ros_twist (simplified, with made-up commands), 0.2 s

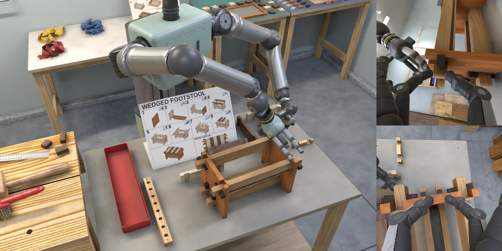R 565 115 1057, 33 39 -86, 90 -39 17, 20, tips 0 -19 144, 23 103 129, 0 18 146, -23 103 129. L 479 202 999, 36 -93 12, 7 -10 -99, 21, tips 0 20 144, 23 -89 139, 0 -19 146, -23 -92 138. Base. Camera 1073 -790 1995, -58 49 -65, 66 75 -3

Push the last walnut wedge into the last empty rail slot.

right_twist: {linear: {x: 0.000, y: 0.000, z: 0.000}, angular: {x: 0.00, y: 0.00, z: 0.00}}
right_gripper: {position: 0.031}
right_thumb: {thumb_x: 0.000, thumb_y: 0.005, thumb_z: 0.002}
right_index: {index_x: 0.000, index_y: 0.000, index_z: 0.000}
right_middle: {middle_x: 0.000, middle_y: 0.000, middle_z: 0.000}
right_ring: {ring_x: 0.000, ring_y: 0.000, ring_z: 0.000}
left_twist: {linear: {x: 0.000, y: 0.000, z: 0.000}, angular: {x: 0.00, y: 0.00, z: 0.00}}
left_gripper: {position: 0.022}
left_thumb: {thumb_x: 0.000, thumb_y: 0.006, thumb_z: 0.006}
left_index: {index_x: 0.000, index_y: -0.029, index_z: -0.021}
left_middle: {middle_x: 0.000, middle_y: 0.000, middle_z: 0.000}
left_ring: {ring_x: 0.000, ring_y: -0.023, ring_z: -0.021}
cmd_vel: {linear: {x: 0.000, y: 0.000}, angular: {z: 0.00}}
